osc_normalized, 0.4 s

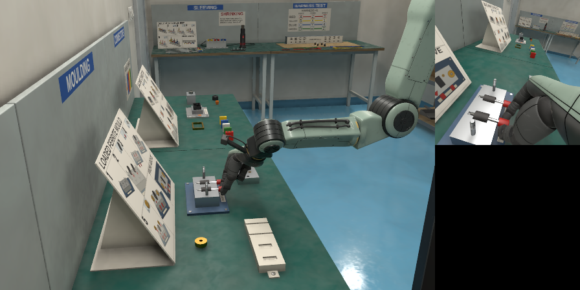R 608 -114 46, 41 -6 -91, -14 -99 0, 1, tips 19 41 148, 21 70 150, 8 54 76, -13 52 68. Base. Camera 782 981 597, -13 -93 -35, -99 15 -1

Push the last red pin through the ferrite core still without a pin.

[0.000, 0.000, 0.000, 0.000, 0.000, 0.000, 0.95, -0.008, -0.095, 0.028, -0.013, 0.089, 0.029, 0.000, 0.000, 0.000, 0.000, 0.000, 0.000, 0.000, 0.000, 0.000]
